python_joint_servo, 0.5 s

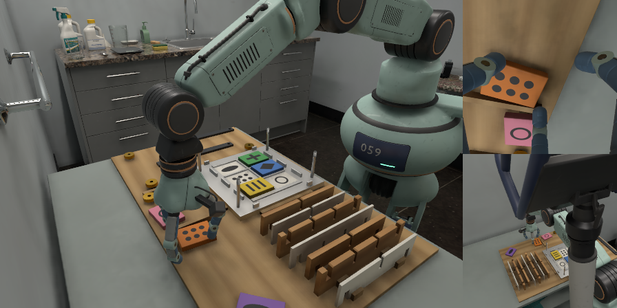R joints 12 65 49 2 60 18, 647 -140 44, -1 0 -100, 86 -51 -1, 76, tips 0 -46 146, 40 23 147, -40 23 147. Torso joints 291. Base. Camera 900 217 446, -64 -61 -46, -69 73 -1
arm.servo_j([0.207, 1.138, 0.850, 0.031, 1.049, 0.315])
arm.gripper.move(0.076)
arm.move_thumb(0.000, -0.046, 0.146)
arm.move_index(0.040, 0.023, 0.147)
arm.move_middle(-0.040, 0.023, 0.147)
torso.move(0.291)
base.move(0.000, 0.000, 0.000)

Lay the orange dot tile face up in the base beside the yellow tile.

arm.servo_j([0.205, 1.195, 0.785, 0.030, 1.049, 0.333])
arm.move_thumb(0.000, -0.045, 0.146)
